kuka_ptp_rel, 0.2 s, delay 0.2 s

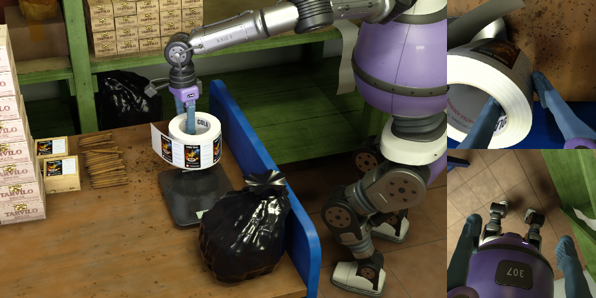R joints 102 6 -77 97 -76 102 -87, 375 35 297, 0 0 -100, 0 -100 0, 100. L joints -47 111 16 61 115 -73 34, 407 713 119, -9 6 -99, 82 -57 -11, 27. Torso joints 204. Camera -321 1921 1044, 37 -73 -58, -89 -46 1

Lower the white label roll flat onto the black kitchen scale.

L: PTP_REL {A1 -1.17, A2 -1.46, A3 0.14, A4 -2.74, A5 0.23, A6 0.41, A7 -3.33}
L: GRIP(0.0)
